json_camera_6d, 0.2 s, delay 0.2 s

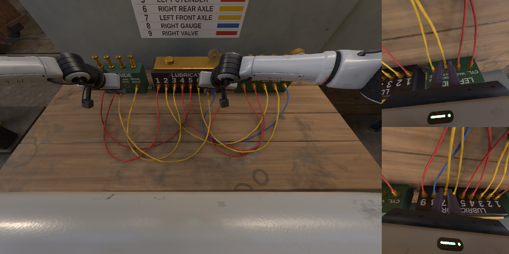R 81 -167 621, -9 -4 100, -99 -6 -9, 14. L -321 -162 618, -4 -3 100, -100 1 -4, 14. Base. Head 0 57. Camera 519, 0 -54 -84
{"right": {"position": [0.081, -0.167, 0.621], "rotation": [-0.059, 0.998, 0.031, -0.994, -0.056, -0.091], "gripper": 0.014}, "left": {"position": [-0.321, -0.162, 0.618], "rotation": [0.010, 0.999, 0.033, -0.999, 0.012, -0.037], "gripper": 0.014}, "base": [0.000, 0.000, 0.000], "head": [0.002, 1.000]}

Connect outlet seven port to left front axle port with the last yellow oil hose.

{"right": {"position": [0.080, -0.182, 0.656], "rotation": [-0.062, 0.997, 0.033, -0.994, -0.059, -0.094], "gripper": 0.000}, "left": {"position": [-0.320, -0.179, 0.654], "rotation": [-0.005, 0.999, 0.035, -1.000, -0.004, -0.026], "gripper": 0.000}, "base": [0.000, 0.000, 0.000], "head": [0.001, 0.999]}
